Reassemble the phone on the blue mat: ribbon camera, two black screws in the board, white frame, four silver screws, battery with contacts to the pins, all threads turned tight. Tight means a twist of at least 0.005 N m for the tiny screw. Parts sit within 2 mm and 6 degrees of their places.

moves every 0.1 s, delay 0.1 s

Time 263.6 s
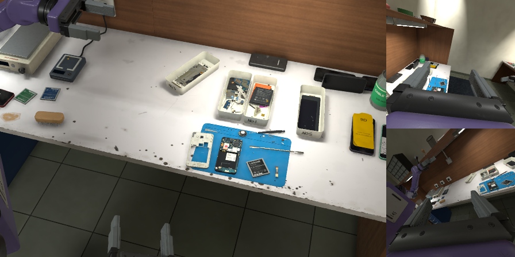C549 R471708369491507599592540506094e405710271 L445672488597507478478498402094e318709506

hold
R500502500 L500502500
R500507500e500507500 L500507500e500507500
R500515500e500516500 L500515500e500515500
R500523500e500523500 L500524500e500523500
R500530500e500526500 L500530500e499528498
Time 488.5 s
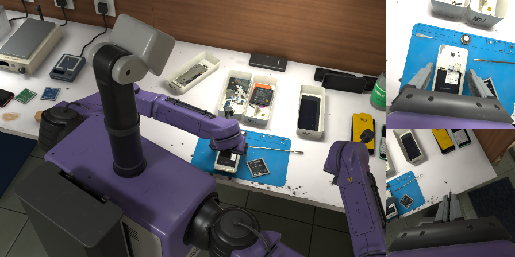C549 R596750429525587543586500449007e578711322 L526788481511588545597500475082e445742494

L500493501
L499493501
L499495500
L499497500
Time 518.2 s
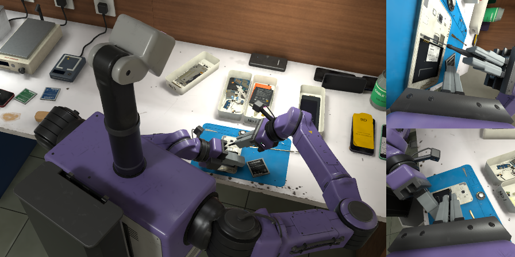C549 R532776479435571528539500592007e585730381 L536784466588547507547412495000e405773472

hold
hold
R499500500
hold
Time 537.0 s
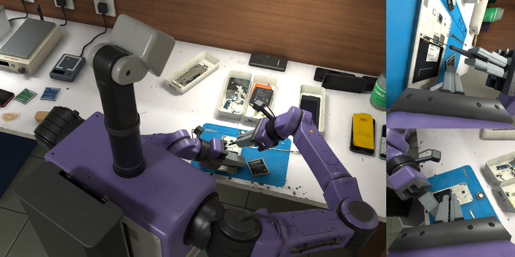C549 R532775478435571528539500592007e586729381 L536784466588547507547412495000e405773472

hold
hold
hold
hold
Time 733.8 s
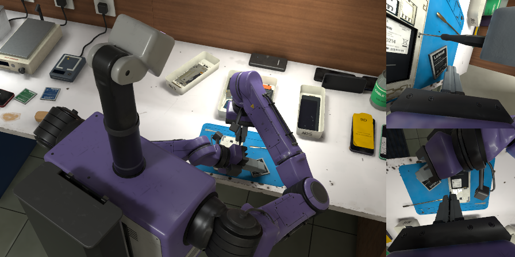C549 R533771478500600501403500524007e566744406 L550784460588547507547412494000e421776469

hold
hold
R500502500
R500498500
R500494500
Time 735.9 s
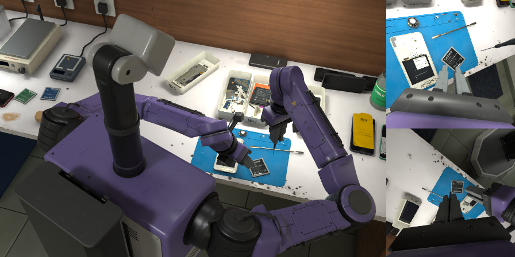C549 R558753461500600500417501444007e585725387 L538780462546586521567482428017e442744495

R532497469500450498500 L505498507508540507510
R533497470501451492500 L508500506502545502500
R535497471503452486500 L511501506500546500511e481506505
R536497471504453483500 L512501505499546499500
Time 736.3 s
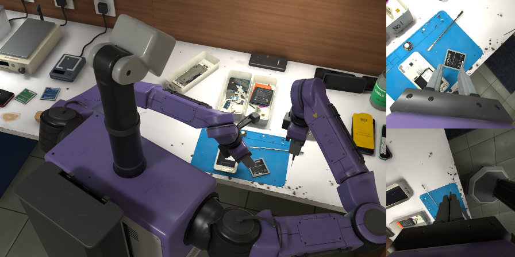C549 R569752450503600502464503407007e589719371 L539779465543589514530501405037e442737498

R536497471505454483500 L512502505500546499507
R534497472505456483500 L510502505500545499500
R533497473505457483500 L508501504500544499507
R530496476505459484500 L506501503499543499500
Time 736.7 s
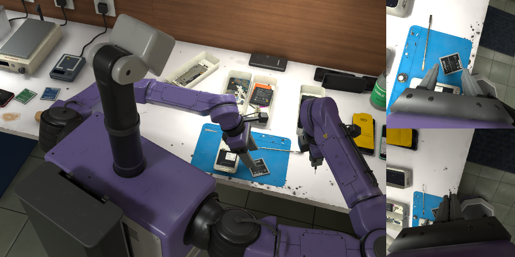C549 R582752440519597514520510403007e589715352 L543780467544589489475500403055e439737499

R526497479504461485500 L505501503500541500505
R522497483504464487500 L504501503500539500500
R518497485504467487500 L503501503500537500504e521490494
R515497488504471489500 L502501502500534500500
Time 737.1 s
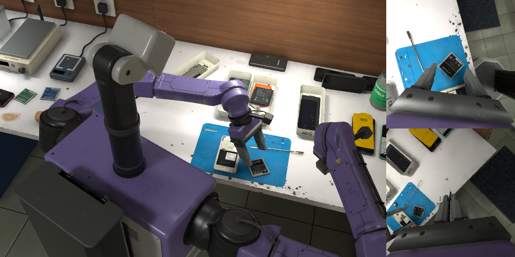C549 R591751433526592531565507424007e584712333 L545780468533589469431500427067e444733499

R510498491504476491500 L501501502500531500503
R506499495502484494500 L501500502500528499500
R503500498 L501500502500524499500
L501500502500516500500
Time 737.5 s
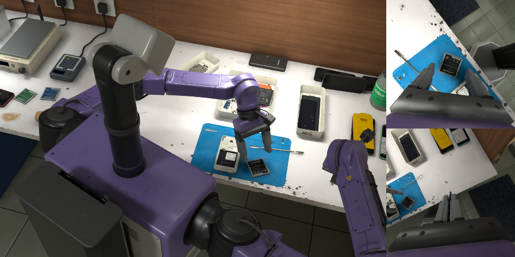C549 R596750429525587542585501448007e578710322 L546781469519589458409500459074e452729496

L500500501
hold
hold
hold
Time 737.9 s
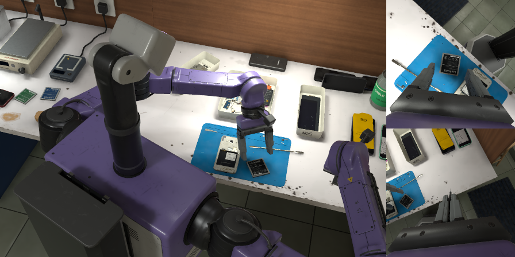C549 R596750429525587543586500450007e578710322 L546781469513589456404500472074e455727495

L501506498500500500495
L502512496500500500492
L503517494
L503516495
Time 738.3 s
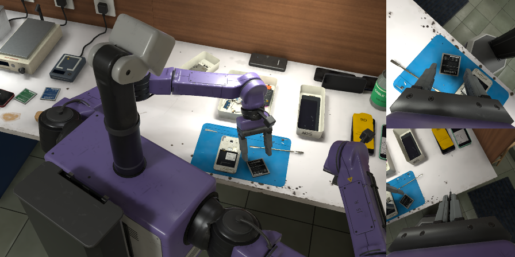C549 R596750429525587543586500449007e578710322 L546782469513589456404500472066e455728494

L501515496
L500513498
hold
L500504500
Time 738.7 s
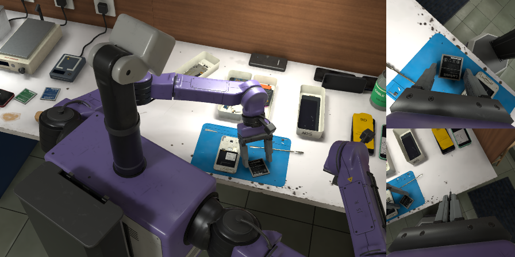C549 R596750429525587543586500449007e578710322 L547788467512589456404500472066e456731493

hold
hold
hold
L500500500500500500494
hold
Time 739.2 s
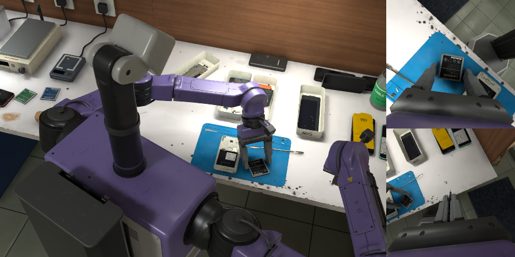C549 R596750429525587543586500449007e578710322 L547789467513589456404500472066e456731493

L500500500500500500494
L500500500500500500494
hold
L500500500500500500494
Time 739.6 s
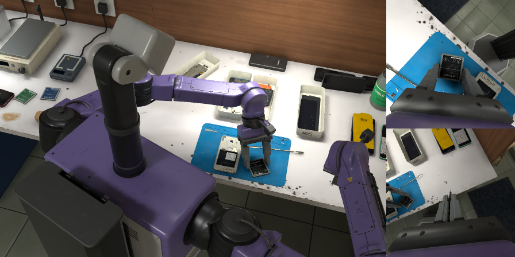C549 R596750429525587543586500449007e578710322 L547789467513589456404500472055e456731493

hold
L500500500500500500494
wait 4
L500496500
L499493500
L499490500
L499490500500499500500
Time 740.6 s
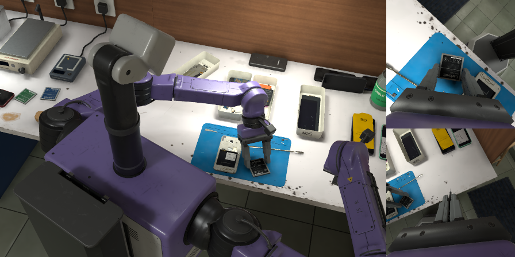C549 R596750429525587543586500449007e578710322 L547788467513589456404500472055e456731493

L499491500500492500500
L498492500500483500500
L496493500500475500500
L493493500500470499500e472514511
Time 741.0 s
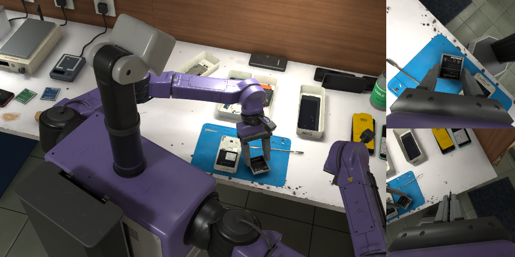C549 R596750429525587543586500449007e578710322 L547785467516589457407500464055e454730495

L491494500499466500500e469513511
L491495500499462500500e469513509
L489496501499459500500e471510508
L487498500500457500500e473512505
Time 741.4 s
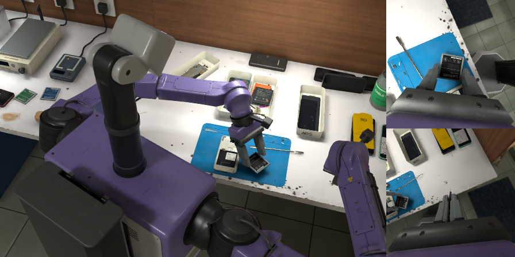C549 R596750429525587543586500449007e578710322 L544783467532589467428500431055e444734499

L484499501500455500500
L482500501500453500500
L481500501500452500500
L481500501500451500500
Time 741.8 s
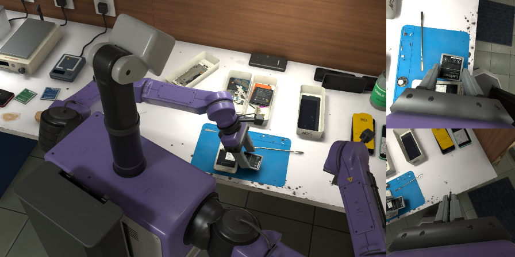C549 R596750429525587543586500449007e578710322 L539782468544589488473500404055e435738500

L482500502500451500500e504503498
L482500503500452500500e510501497
L482500502500453500500e516499496
L482500501500454501500e521495496
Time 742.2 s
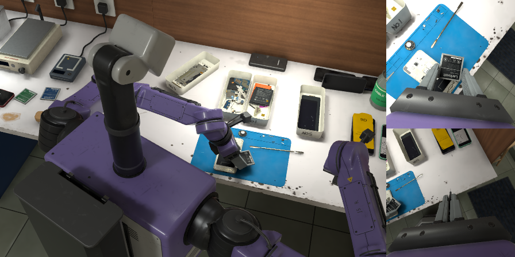C549 R596750429525587543586500449007e578710322 L532782468544589514531500405055e434739500

L484501501500456501500e525494494
L486502501500458501500
L489503502500461501500
L491503501500465500500
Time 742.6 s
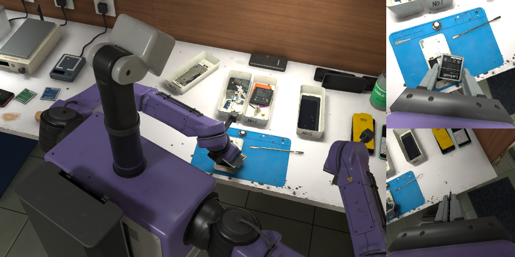C549 R596750429525587543586500449007e578710322 L526783469530589535575500434055e441738498

L492504501500469500500
L493504500500474500500
L495503500500483500500
hold
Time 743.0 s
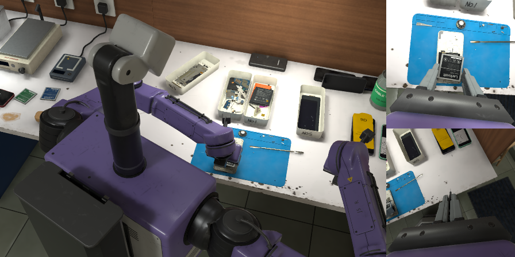C549 R596750429525587543586500449007e578710322 L523784469515589544595500469055e448736496

hold
hold
L500500500497500503500
L499501500494500506500
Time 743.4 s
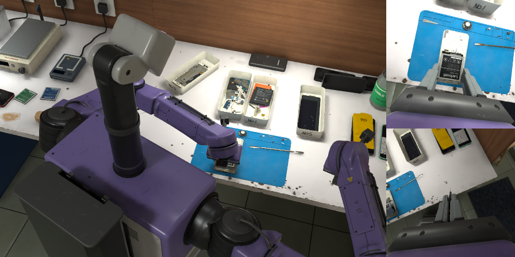C549 R596750429525587543586500449007e578710322 L523784469512589545597500475055e450736495

L499502501492500508500
L499502502492500508500
L500502502494500505500
L500503502496500503500
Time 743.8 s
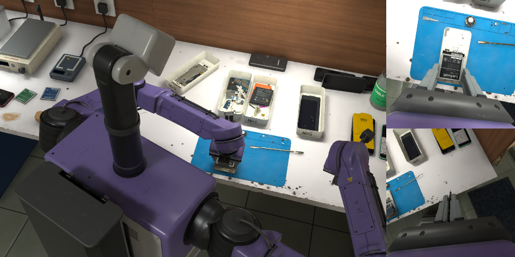C549 R596750429525587543586500449007e578710322 L523785469503593536597506475055e450736495

hold
hold
L501500500
L502500500
